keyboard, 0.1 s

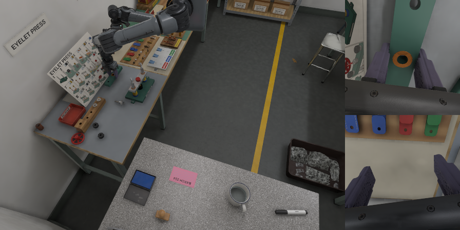R -423 984 1369, 0 100 0, -12 0 -99, 94. L -454 1067 1074, 0 100 -1, 94 0 -34, 40. Base. Camera 1919, -3 83 56, 100 4 0

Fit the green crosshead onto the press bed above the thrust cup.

L> d14 r16 s7 x9
